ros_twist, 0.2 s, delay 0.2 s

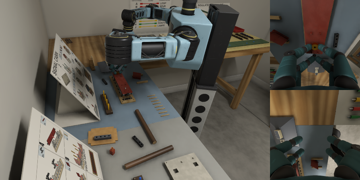R 364 -178 100, 0 0 -100, -89 -46 0, 57, tips 19 -37 119, 19 36 119, -19 36 119, -19 -36 119. L 393 36 68, 10 -20 -97, 87 49 -1, 13, tips 19 14 131, 19 -15 131, -19 -7 128, -19 8 128. Base. Camera 192 947 588, 8 -81 -58, -99 -13 4

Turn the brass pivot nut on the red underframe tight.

right_twist: {linear: {x: 0.000, y: 0.000, z: 0.000}, angular: {x: 0.00, y: 0.00, z: 0.00}}
right_gripper: {position: 0.057}
right_thumb: {thumb_x: 0.000, thumb_y: 0.000, thumb_z: 0.000}
right_index: {index_x: 0.000, index_y: 0.000, index_z: 0.000}
right_middle: {middle_x: 0.000, middle_y: 0.000, middle_z: 0.000}
right_ring: {ring_x: 0.000, ring_y: 0.000, ring_z: 0.000}
left_twist: {linear: {x: -0.033, y: 0.007, z: -0.004}, angular: {x: -0.03, y: 0.00, z: -2.10}}
left_gripper: {position: 0.000}
left_thumb: {thumb_x: 0.000, thumb_y: 0.006, thumb_z: 0.007}
left_index: {index_x: 0.000, index_y: -0.015, index_z: 0.008}
left_middle: {middle_x: 0.000, middle_y: -0.010, middle_z: 0.006}
left_ring: {ring_x: 0.000, ring_y: 0.011, ring_z: 0.001}
cmd_vel: {linear: {x: 0.000, y: 0.000}, angular: {z: 0.00}}
